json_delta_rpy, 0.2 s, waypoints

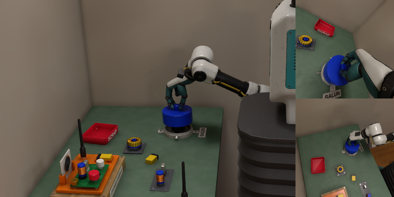R 403 -342 108, 0 0 -100, 90 -43 0, 14, tips 16 33 123, 25 62 125, 6 62 125, -10 42 56, -22 42 51. Base. Camera 66 1303 827, 24 -89 -38, -97 -24 -6

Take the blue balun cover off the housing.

{"arm": {"position": {"x": 12.4, "y": -9.7, "z": 28.8}, "rotation": {"roll": 0.1, "pitch": 0.0, "yaw": -2.0}, "grip": 0.00, "thumb": {"thumb_x": 3.2, "thumb_y": 33.0, "thumb_z": -16.0}, "index": {"index_x": -4.3, "index_y": -19.1, "index_z": -7.8}, "middle": {"middle_x": -0.5, "middle_y": -17.0, "middle_z": -8.4}, "ring": {"ring_x": -0.5, "ring_y": -0.5, "ring_z": 0.5}, "little": {"little_x": 0.5, "little_y": -0.4, "little_z": 0.3}}, "base": {"forward": 0.2, "left": -0.1, "turn_left": 0.0}}
